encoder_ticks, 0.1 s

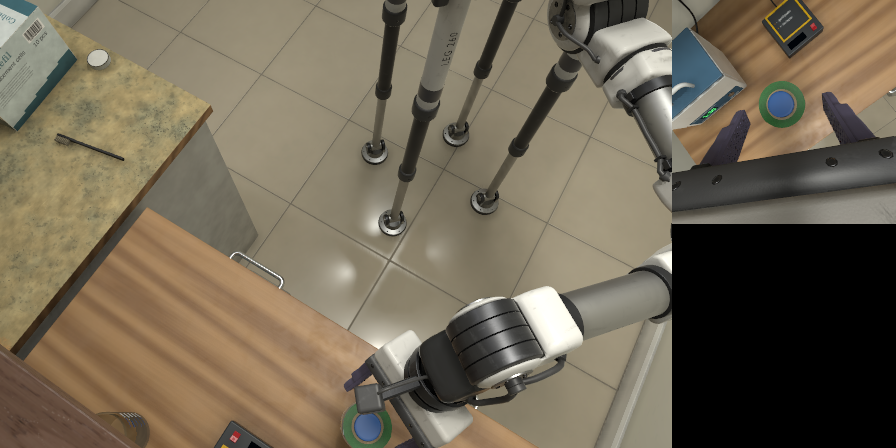R joints -5 91 73 91 97 78 -14, 699 -448 997, 17 -47 -87, -95 -32 -1, 82. Torso joints 588. Camera 686 -488 1642, -35 7 -94, 23 97 -1
1992,3086,2882,3080,3150,2936,1884,82,588

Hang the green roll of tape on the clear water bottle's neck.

1964,3114,2833,3126,3116,2985,1858,82,586
